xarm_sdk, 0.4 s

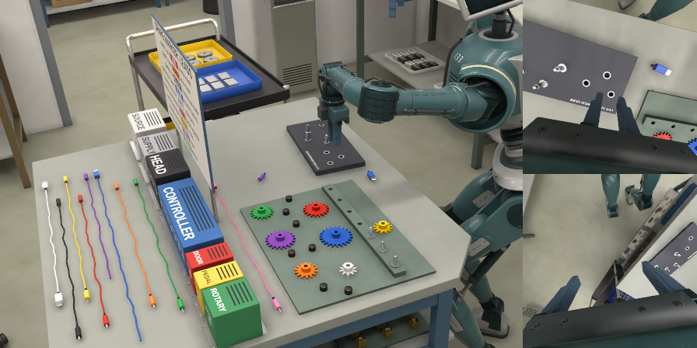R 355 -218 351, 0 0 -100, 0 100 0, 110. L 435 215 91, 1 0 -100, -65 76 -1, 26. Base. Camera -63 1774 986, 37 -77 -52, -92 -38 -8
right.set_servo_cartesian([354.9, -218.2, 351.3, 179.9, 0.0, -180.0])
right.set_gripper_position(850)
left.set_servo_cartesian([435.2, 214.5, 91.3, -179.7, 0.1, -139.3])
left.set_gripper_position(199)
base.move(0.0, 0.0, 0.0)

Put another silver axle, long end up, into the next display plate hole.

right.set_servo_cartesian([354.9, -218.2, 351.4, 180.0, 0.0, -180.0])
left.set_servo_cartesian([383.0, 303.7, 90.8, -180.0, 0.1, -139.3])
